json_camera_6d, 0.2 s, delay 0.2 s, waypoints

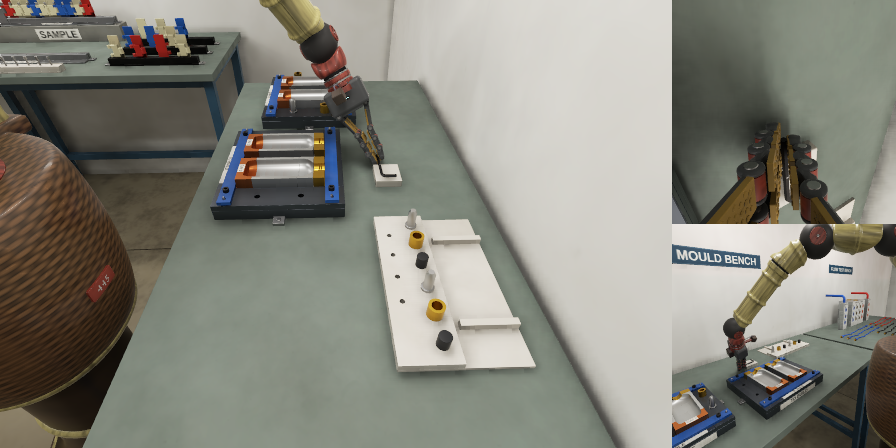R 98 -171 866, 49 80 34, 87 -39 -31, 5. Camera 481, -1 -74 -67
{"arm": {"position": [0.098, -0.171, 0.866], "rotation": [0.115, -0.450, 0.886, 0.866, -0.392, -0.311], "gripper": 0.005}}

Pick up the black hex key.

{"arm": {"position": [0.098, -0.208, 0.833], "rotation": [0.130, -0.451, 0.883, 0.864, -0.385, -0.324], "gripper": 0.000}}
